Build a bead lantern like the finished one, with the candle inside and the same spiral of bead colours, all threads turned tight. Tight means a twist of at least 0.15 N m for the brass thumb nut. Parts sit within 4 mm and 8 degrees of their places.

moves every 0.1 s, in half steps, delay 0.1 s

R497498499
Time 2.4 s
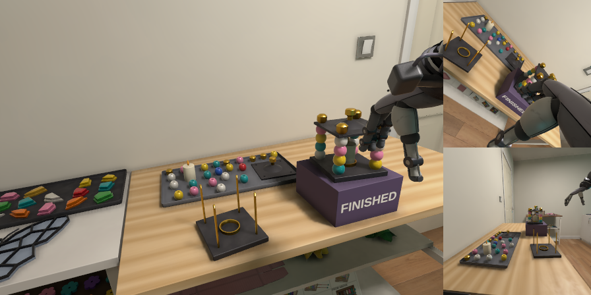C521 R555542331500600500493500600080t513490603i518589604m503590605r489590602e604498249

R497494499
R497480499e500482500
R497460499e500464500
R497442499e500448500
R497434499e499442498
R497436499e499442498
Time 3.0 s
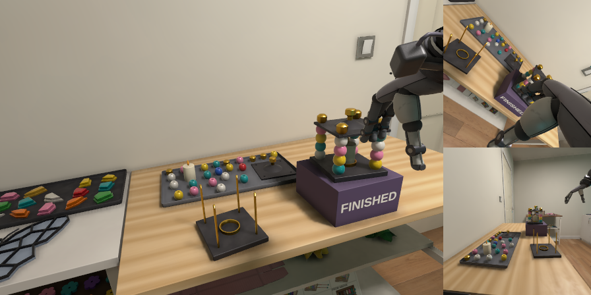C521 R555537331500600500493500600080t513490603i518589604m503590605r489590602e604494249

R498442501e500444500
R498454501e503448501
Re503464501
R497488499
hold
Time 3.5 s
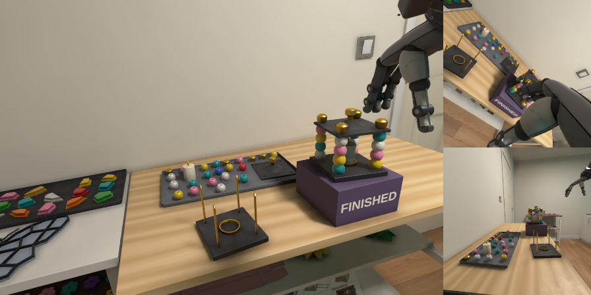C521 R555526331500600500493500600080t513490603i518589604m503590605r489590602e604482249

hold
hold
B500499502
B502495507
B504489515
B506482523
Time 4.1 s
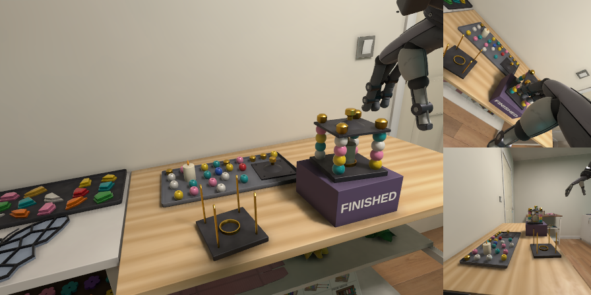C521 R554526332500600500492500600080t513490603i518589604m503590605r489590602e605482252

B507477531
B510472539
B512467547
B514461553
B515457559
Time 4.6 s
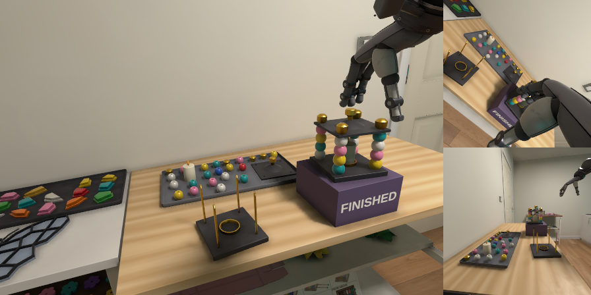C521 R549526343500600500478500598080t513490603i518589604m503590605r489590602e612482273

B517454565
B519450570
B520447574
B521444578
B523443581
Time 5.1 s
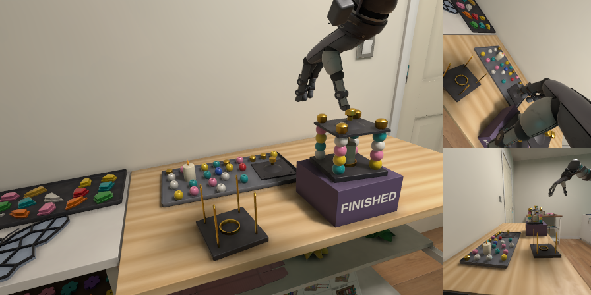C521 R539526360500600500457500590080t513490603i518589604m503590605r489590602e615482303

B524441583
B524440584
B523440585
B523440584
B523441583
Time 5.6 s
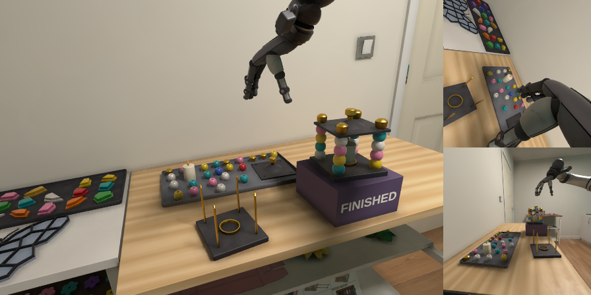C521 R516526380500600500429500571080t513490603i518589604m503590605r489590602e605482356

B523442582
B522444579
B521446575
B519449571
B518452567
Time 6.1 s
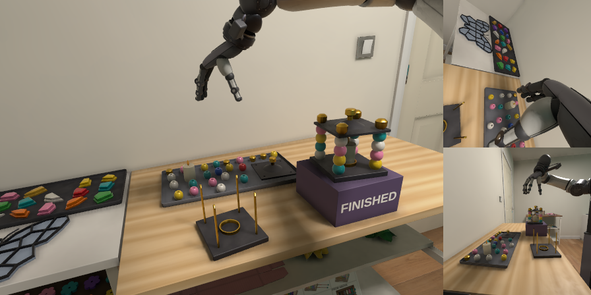C521 R492526391500600500412500547080t513490603i518589604m503590605r489590602e585482393

B516456561
B514461555
B512465549
B511470542
B509475534
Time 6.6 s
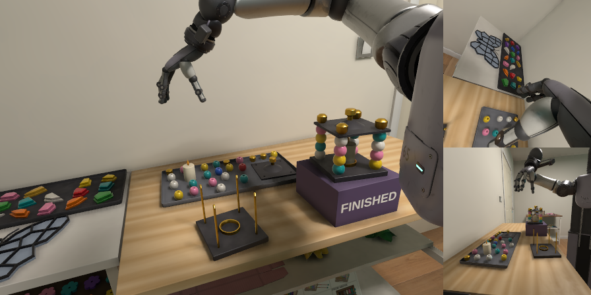C521 R473526394500600500404500528080t513490603i518589604m503590605r489590602e565482414

R501498497 B506481526
B504487518
B502493510
hold
hold
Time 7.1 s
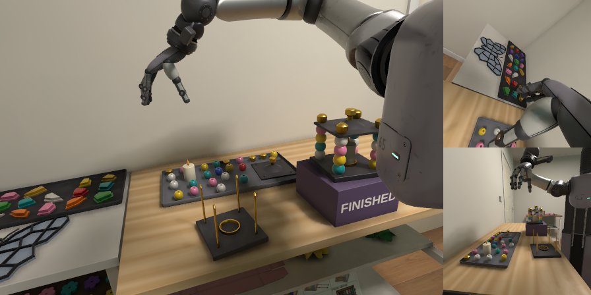C521 R467526394500600500402500521080t513490603i518589604m503590605r489590602e559482419

hold
hold
hold
hold
Rr500495501
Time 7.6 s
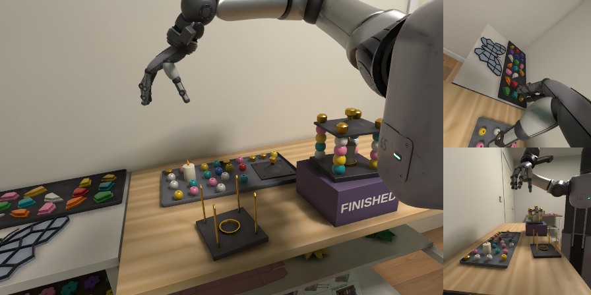C521 R467526394500600500402500521080t513490603i518589604m503590605r489590602e559482419

Ri501500500m501500500r500472498
Ri502500500m502500500r501448478
Rr502453460
Rr501473458
Rr501493476
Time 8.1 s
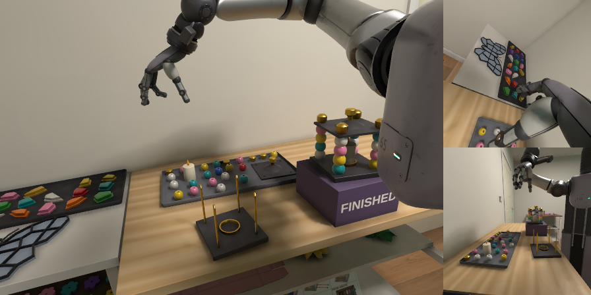C521 R467526394500600500402500521080t513490603i520589604m505590605r491536574e559482419

hold
Rr500500495
R502504506t500507501i500490501m500493500
R504512526t500512501i500485501m500488500
R509530552498500501500t500512501i500487500m500488500
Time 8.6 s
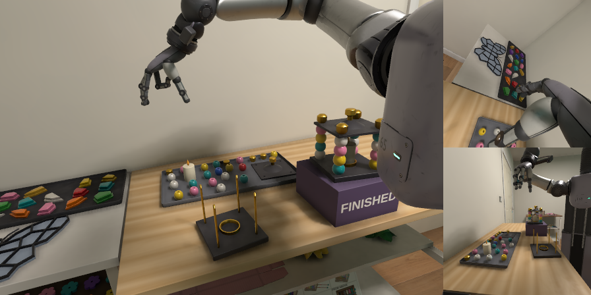C521 R467526394500600500402500521079t513493604i520583605m505586605r491534556e560483420

R510554575492504503500t500512500i500489500m500488500
R511576585488506502500t500512500i500488500m500488500
R514594586484508503500t500513500i500495500m500488500
R512604580480508504500t500505500i500495500m500495500
R511612572479508507500t500504500i500497500m500495500
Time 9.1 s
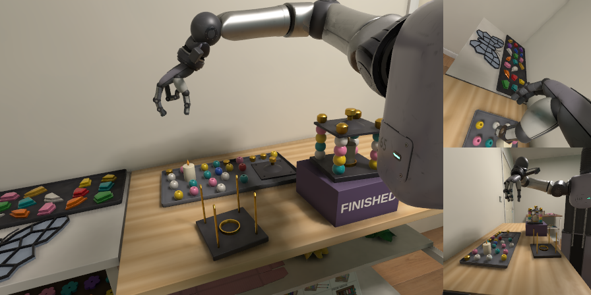C521 R469540409498600493403500524042t513512605i520567605m505567605r491534555e566495425

R511618564479510507500t500499500i500499500m500499500
R510622556479510507500t500508499i500497500m500495499r500500499
R509624547479510507500t500502500i500499500m500498500r501500500
R507626540479510507500t500508499i500495499m500496499
R507628534481508506500t500499500i501500500m500500501r500500501
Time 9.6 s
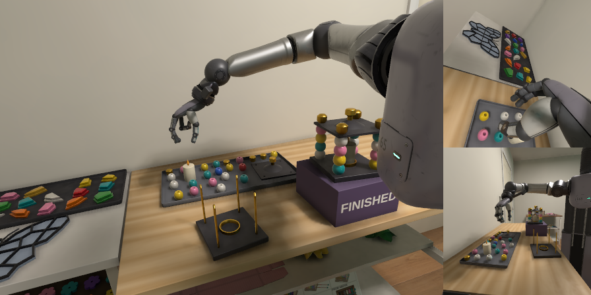C521 R471564421493597478405500530034t513516604i520563605m505563605r492534555e568504426

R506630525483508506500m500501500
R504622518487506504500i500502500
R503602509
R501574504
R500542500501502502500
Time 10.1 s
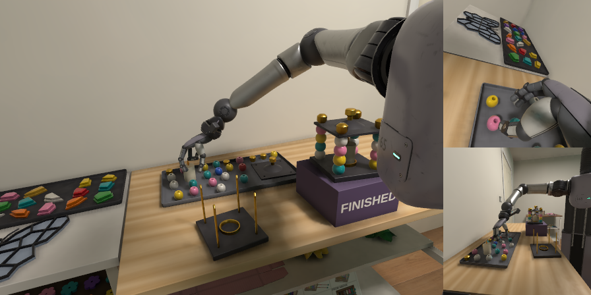C521 R471587425489594468406501534035t513516604i520563605m505563605r492534556e562507426

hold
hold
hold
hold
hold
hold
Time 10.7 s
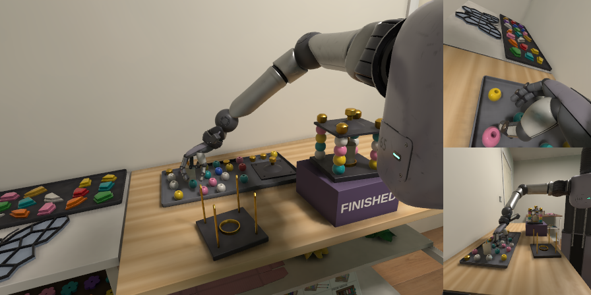C521 R471592426488594468406500534035t513516604i520563605m505563605r492534556e559509426

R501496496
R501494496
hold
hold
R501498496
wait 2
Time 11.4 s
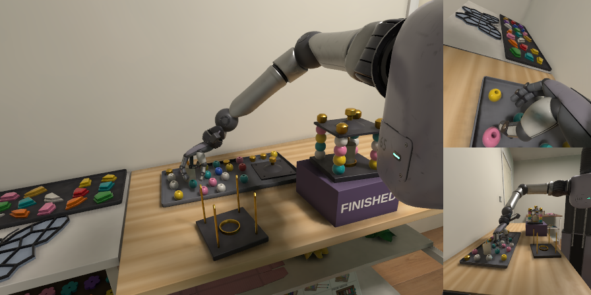C521 R471592425488594468406500534035t513516604i520563605m505563605r492534556e559508426

R516496497500494500500
R531494498500488500500
R544498498500486500500
R544500500498486501500
R531502498500490500500
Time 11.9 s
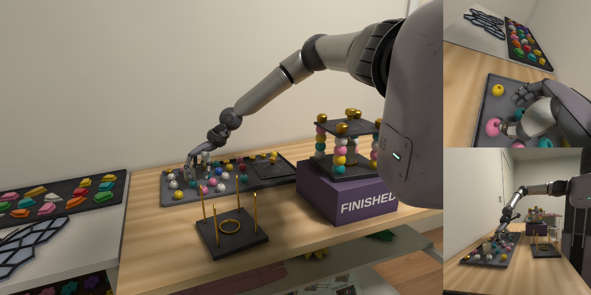C521 R477592425490594467404500528035t513516604i520563605m505563605r492534556e566511427

hold
hold
hold
hold
R499512490
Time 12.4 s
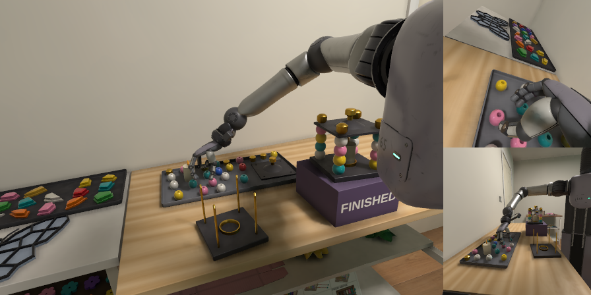C521 R479592425491594467403500526035t513516604i520563605m505563605r492534556e568512427

R497526484
R496540480
R497542484
R499538490
R500530494t500504500i500497500m500496500
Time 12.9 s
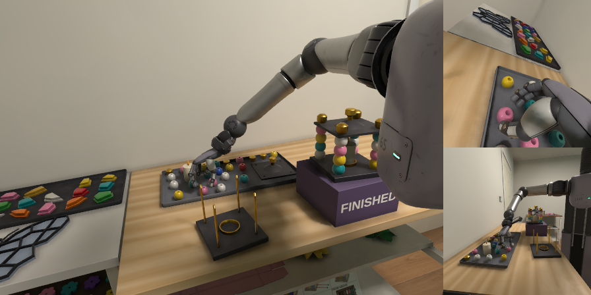C521 R478599423491594467403500526035t513516604i520563605m505563605r492534556e563513426

R501520497t500505500i500491500m500495500
Ri500493500
Rt500504500i500496500m500495500
R499494498t500501500m500495500
R501470497m500501500
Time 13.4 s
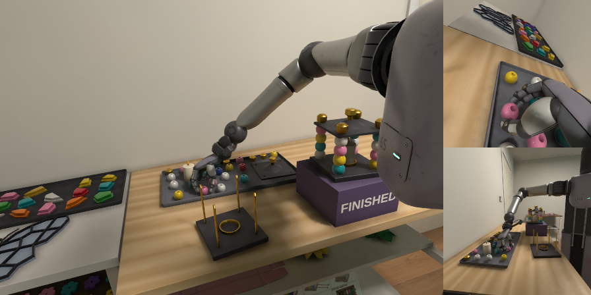C521 R478602423491594467403500526024t513520604i520557605m505557605r492534556e562514426

R503442495t500505499i500497499m500499499r500500499
R510408486500494500500t501510498i499495499m500497499r500500497e560482503
R520388472500490500500t501511498i499494499m500496499
R537382454500482500500t501511498i499493499m500495499
R551388437500478500500t501512497i499492498m500495498r500500498
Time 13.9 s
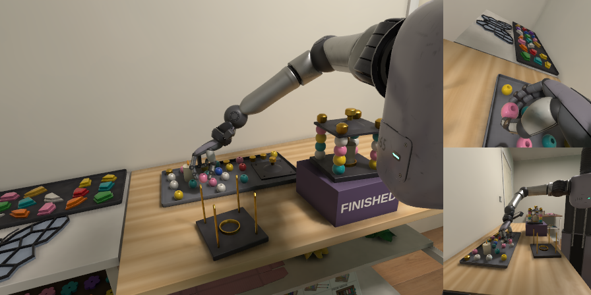C521 R481585419493594466402500521021t513522604i520557605m505556605r492534553e574513427

R565406422500476500500r500500498
R574424410500474500500t502514497i499490498m500494498r500500498
R581444402500474500500t502514496i499491498r500500498
R582460399500476500500
R575480410r500500498
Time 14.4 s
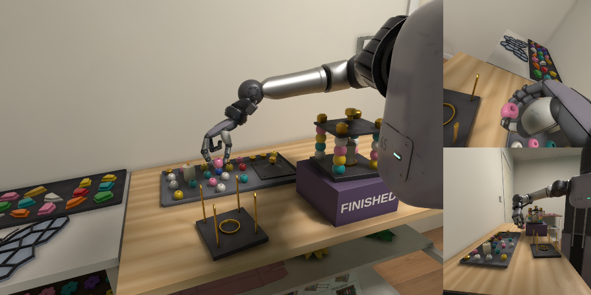C521 R496570402498594466400499504020t512522604i520556606m505555605r492534550e594526421

R560494427500490500500
R537502454
R517502475t502512497i499492498m500495499r500501498
R505502490t502509498i499493498m500497499
hold
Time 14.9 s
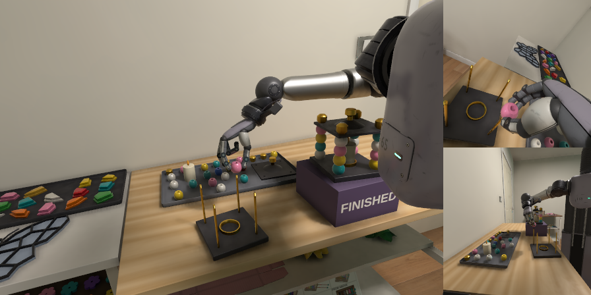C521 R504569392499594466400499500021t513522604i520556606m505555605r492535548e601529417

R499500498499500498500r500501499
hold
hold
R499500498e499484504
Re497466509
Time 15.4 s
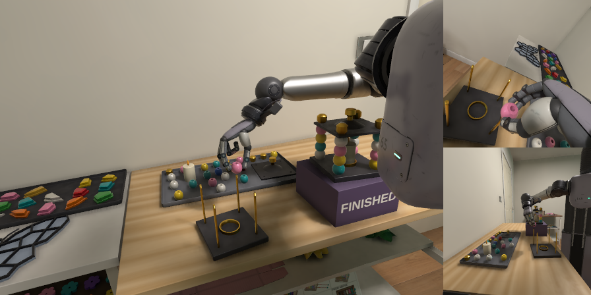C521 R504569392500594465400500500021t513522604i520556606m505555605r492536547e601529417

Re496446514
Re494440515
Re492440513
Re491444511
Re490450509
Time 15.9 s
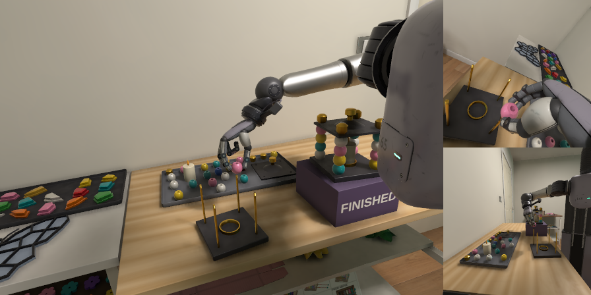C521 R504570392500594465400500500021t513522604i520556606m505555605r492536547e600518420

hold
hold
hold
hold
hold
Re475418506
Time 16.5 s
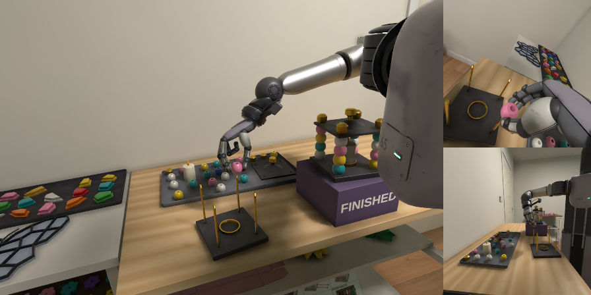C521 R504569392500594465400500500021t513522604i520556606m505555605r492536547e599514420

Re468404506
Re462398506
Re463414504
Re465428501
Re468442498
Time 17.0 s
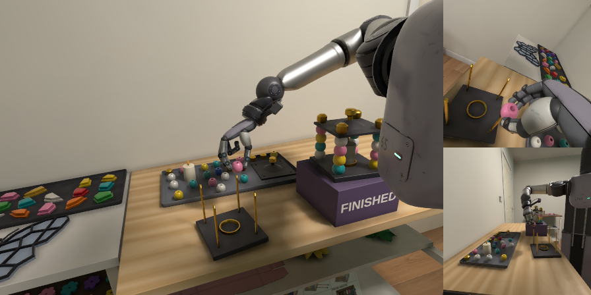C521 R504569393500594466400500500021t513522604i520556605m505555605r492536547e594498421

Re472448497
Re471450495
Re470450493
Re468452492
Re470456491
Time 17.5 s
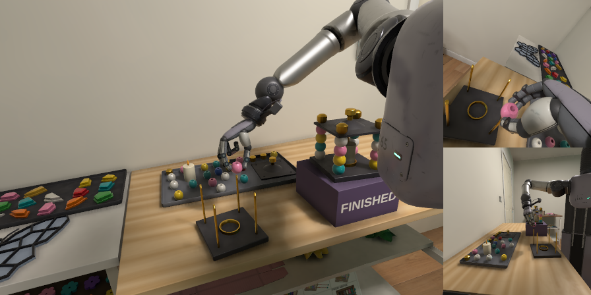C521 R504569393500594466400500500021t513522604i520556605m505555605r492536547e588488420

Re472462490
Re476468491
hold
hold
hold
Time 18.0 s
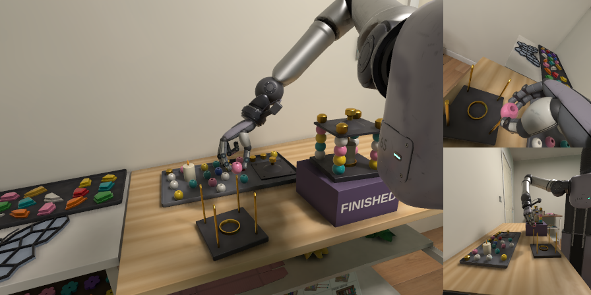C521 R504569392500594466400500500021t513522604i520556605m505555605r492536547e583482418

hold
hold
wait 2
Re515518506
Re524530509
Re528540510
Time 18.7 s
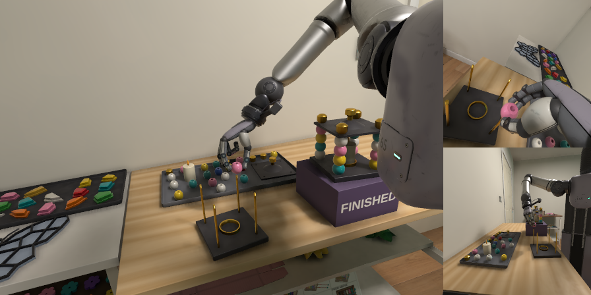C521 R504569392500594466400500500021t513522604i520556605m505555605r492536547e585484419

Re528542510
Re526544508
Re528546508
Re525546506
Re523546505
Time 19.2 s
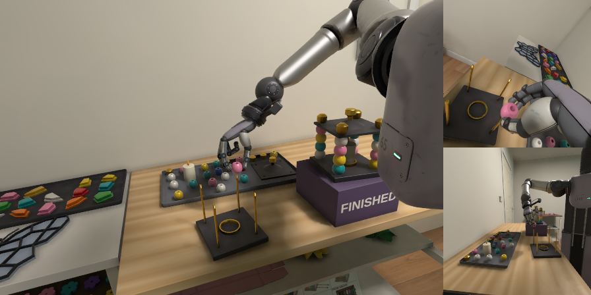C521 R504569392500594465400500500021t513522604i520556605m505555605r492536547e590492421

Re520544504
Re524544503
Re522542501
Re517542501
Re513536500
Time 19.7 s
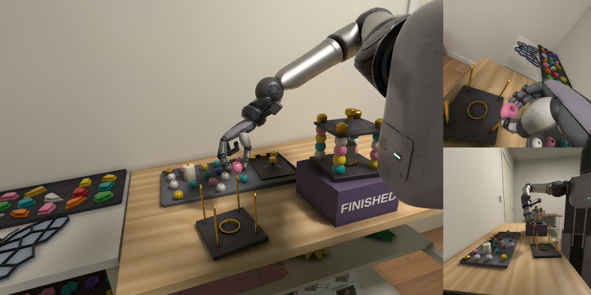C521 R504569393500594465400500500021t513522604i520556605m505555605r492536547e595501421

Re515538499
Re516538499
Re512538498
Re512538498
hold
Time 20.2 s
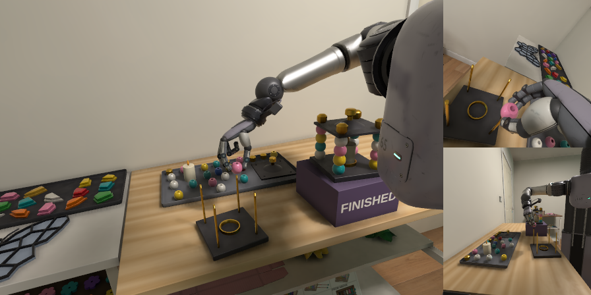C521 R504569392500594466400500500021t513522604i520556605m505555605r492536547e597509421

hold
R497506499
R497514497
R497522497
R497528499
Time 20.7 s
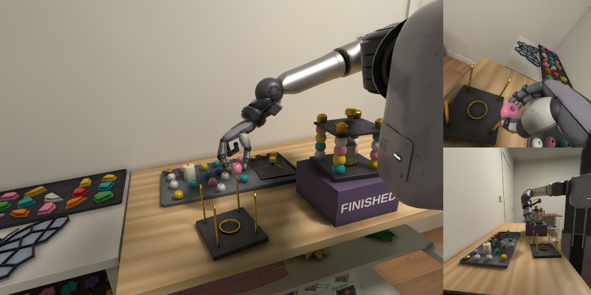C521 R504571392500594466400500500021t513522604i520556605m505555605r492536547e597511421

R499540498
R499554498
R499572498
R499586498
R499596498
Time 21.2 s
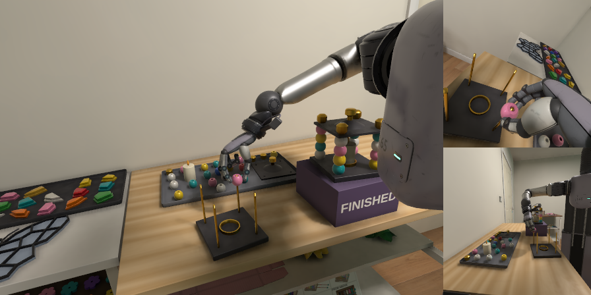C521 R503581392500594465400500500021t513522604i520556605m505555605r492536547e593512423

R499594498
R499580498
R501560497t502508498i499495498m500498499
R501536497t501503500i500498500m500499500
R501518497t500499500i500501500m500501500
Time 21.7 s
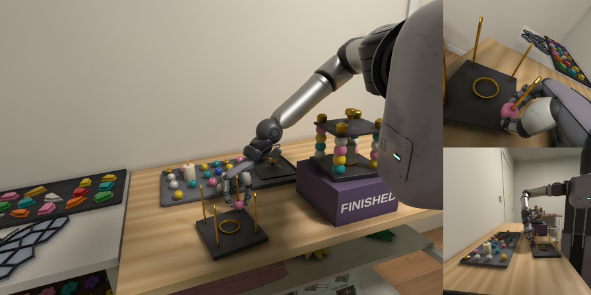C521 R503598392500594465400500500021t513521604i520556605m505555605r492536547e585515425

R499506498t500498500i500502500m500502500
R499502498t500497500i500503500m500504500
Rt500496500i500504500m500505500
Rt500496500i500506500m500506500r500499504
Ri500504500
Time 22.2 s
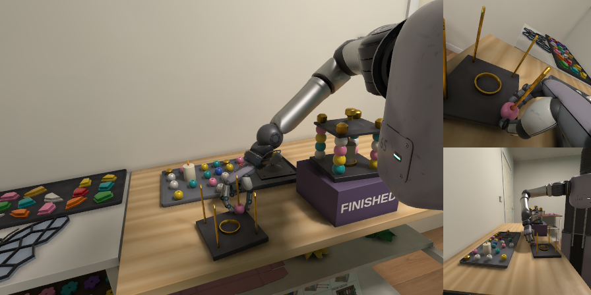C521 R503599392500594465400500500030t513517605i520560606m506560605r492536547e584515425

Rr500500505
Rr500499505
Rr500499504
R499500498r500499503
hold
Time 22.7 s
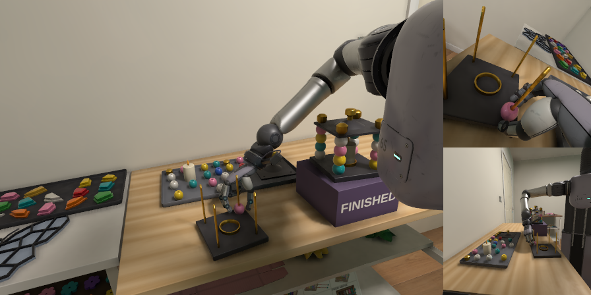C521 R503599392500594465400500500035t513515605i520563606m506563605r492534555e584515425

hold
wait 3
Re494496502
hold
hold
hold
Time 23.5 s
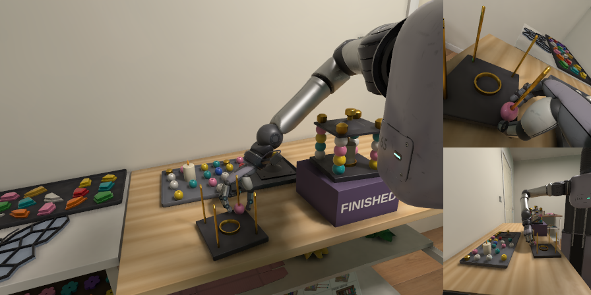C521 R503600392500594466400500500035t513515605i520563606m506563605r492534555e584514425

hold
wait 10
R499476498
R499448498
R499420498
R501402496
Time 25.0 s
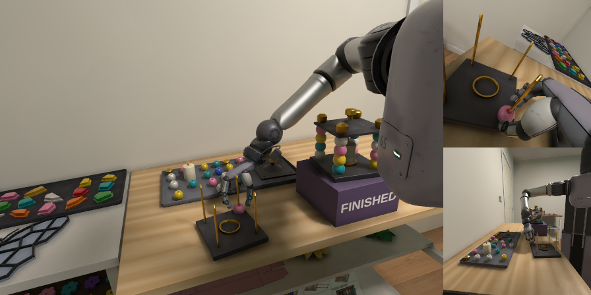C521 R503595393500594466400500500035t513515605i520563606m506563605r492534555e585514425

R499388498
R494386506
R477412539500500500500
R457446573500502500500
R435480595500506500500
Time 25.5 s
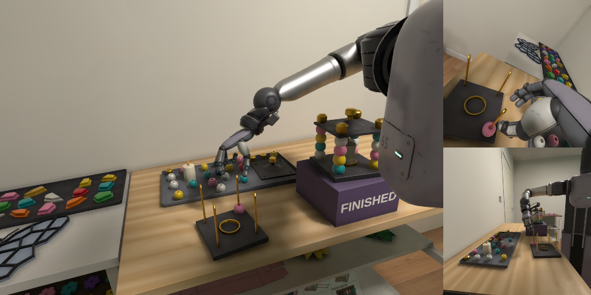C521 R501574398500594466400500501035t513515605i520563606m506563605r492534555e594511422

R418502601500510500500
R404516593500514500500
R394526581500516500500
R387534565503516501500
R380540550503516501500
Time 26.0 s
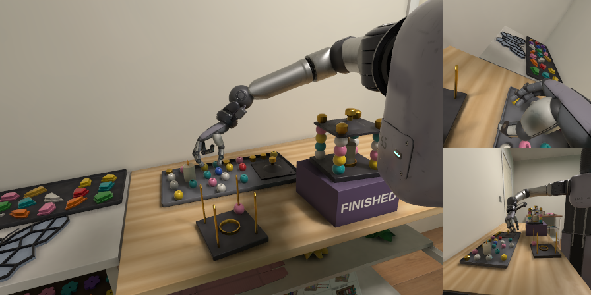C521 R482577416497594465400500509035t513515605i520563606m506563605r492534555e577514426

R381552535503514501500
R387564521502512499500e382534486
R413570510503510501500e404538483
R442568502
R470548499
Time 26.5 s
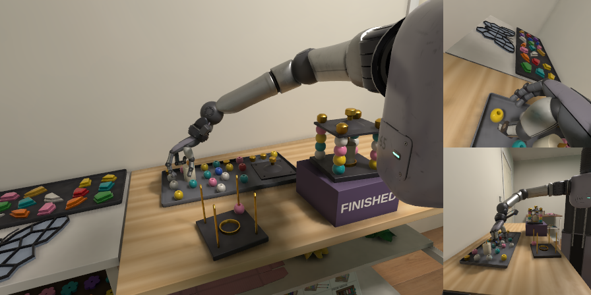C521 R461589422494594466401500517035t513515605i520563606m506563605r492534555e555520425

hold
hold
R501502497500500500500
R501500497
hold
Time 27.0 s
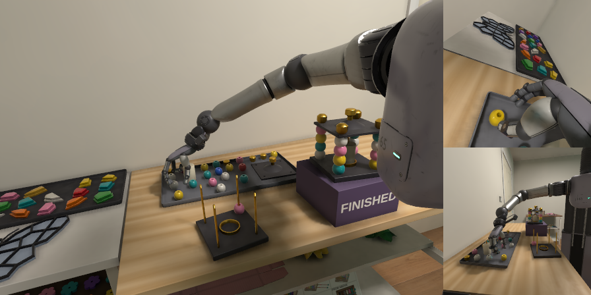C521 R459592422494594466401500517035t513515605i520563606m506563605r492534555e552521424

hold
Re494492500
Re487482500
Re485468499
Re480464498
Re478462497
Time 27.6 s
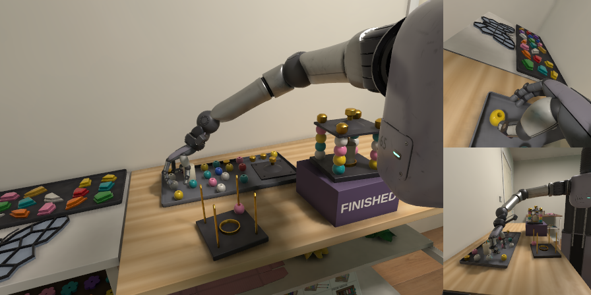C521 R459593422494594466401500517035t513515605i520563606m506563605r492534555e551519424

hold
hold
hold
R501498497
hold
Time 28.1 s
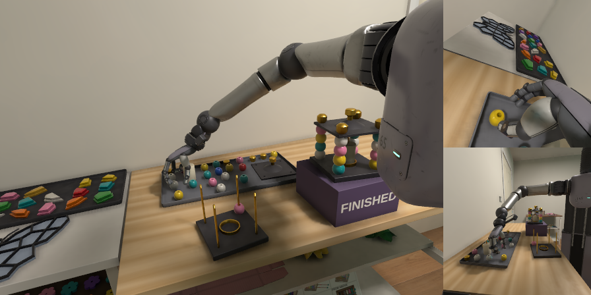C521 R459592422494594466401500517035t513515605i520563606m506563605r492534555e548514423

hold
Re444432476
Re434424471
Re432420468
Re446434470
Re458452474
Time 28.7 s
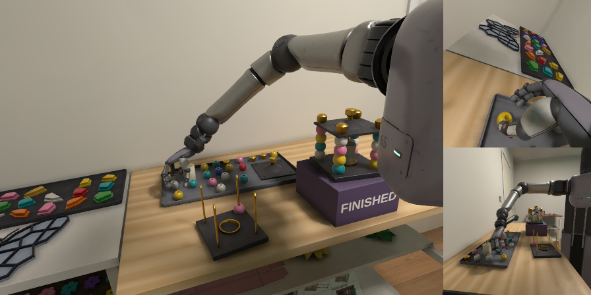C521 R459593419495593464401500515035t513515605i520563606m506563605r492534555e539504419

Re467468477
Re467476477
Re470480478
hold
hold
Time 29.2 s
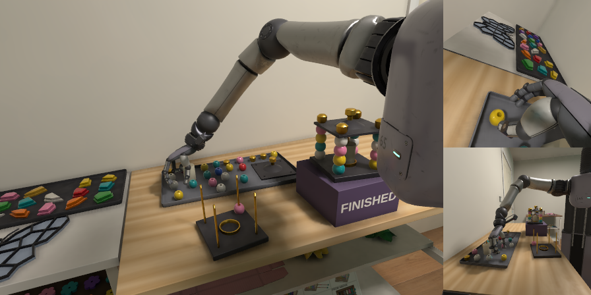C521 R459592422494594466401500517035t513515605i520563606m506563605r492534555e533499415

hold
hold
hold
R501510489
R499524484
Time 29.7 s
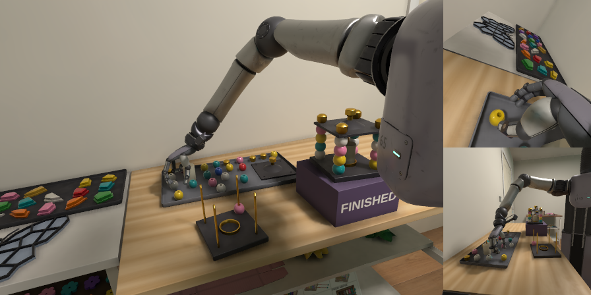C521 R459593421494594466401500517035t513515605i520563606m506563605r492534555e533499415

R500536481
R499540485502500499500
R501536491
R501530496t500505500i499495500m500496501
R501520497i499494500
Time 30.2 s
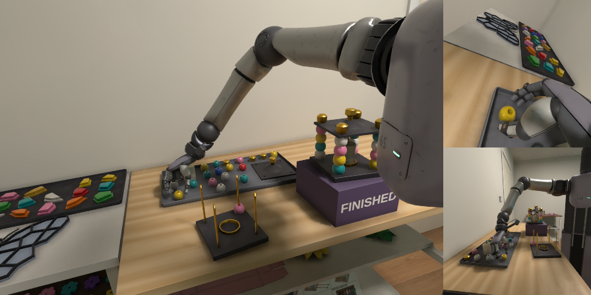C521 R459600419494594467401500517034t513516605i520562606m506562605r492534555e532505415

Rt500505500i500494500m500495500
Rt499505500i500494500m500494500
R499494498t499505500
R501472497t500503499i500498499m500499499
R503444495t501508497i499496498m500497498r500500499
